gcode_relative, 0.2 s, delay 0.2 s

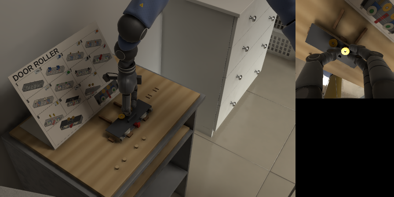R 432 -735 73, 1 0 -100, -69 -73 -1, 21, tips 0 -23 177, 15 22 178, -15 19 177. Base. Camera 956 56 1023, -44 -57 -69, -79 61 0

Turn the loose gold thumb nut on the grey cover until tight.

G91 G1 X0.4 Y-0.2 Z3.5 A-0.3 B0.4 C12.6 S21.3
